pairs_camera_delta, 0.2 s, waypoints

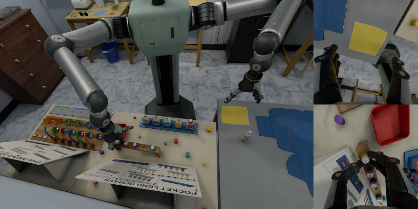R -189 191 774, 12 59 80, 40 -76 51, 10, tips 0 -14 144, 23 13 146, 0 14 146, -23 97 134. L 441 -27 795, 12 59 80, -99 11 7, 126, tips 0 76 145, 23 -74 147, 0 -74 147, -23 -74 147. Base. Camera 1557, -12 -60 -79

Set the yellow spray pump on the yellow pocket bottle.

R: position x=-5 y=-24 z=-32 rotation rx=-0.1 ry=+0.0 rz=+0.4 grip=-10 thumb thumb_x=+0 thumb_y=+8 thumb_z=-3 index index_x=+0 index_y=-6 index_z=-2 middle middle_x=+0 middle_y=-4 middle_z=-1 ring ring_x=+0 ring_y=-9 ring_z=+6 | L: position x=+0 y=+0 z=+0 rotation rx=-0.3 ry=-0.1 rz=+0.1 | base forward=+0 left=+0 turn_left=+0.0
